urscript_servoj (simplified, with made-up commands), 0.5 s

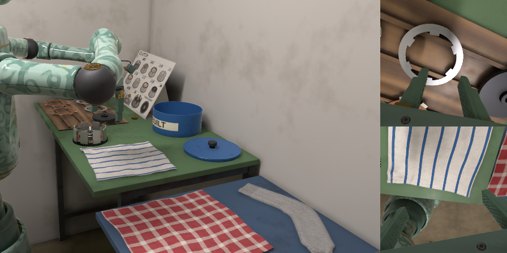R joints 100 46 -78 124 141 -125 96, 407 -176 187, 0 0 -100, 43 -90 0, 110. L joints 78 66 -72 94 115 -106 76, 496 415 58, 0 0 -100, 28 -96 0, 45. Torso joints 275. Base. Camera 146 -1289 537, 42 85 -32, 90 -42 7
right: servoj([1.7501, 0.8053, -1.3545, 2.1575, 2.4587, -2.1777, 1.6779])
right: rq_move(0)
left: servoj([1.3557, 1.1572, -1.2633, 1.6347, 2.0043, -1.8515, 1.3288])
left: rq_move(150)
set_torso([0.275])
set_base([0.000, 0.000, 0.0000])

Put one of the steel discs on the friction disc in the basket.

left: servoj([1.3392, 1.1577, -1.2517, 1.5371, 1.9855, -1.8254, 1.2737])
set_base([0.000, 0.000, 0.0001])
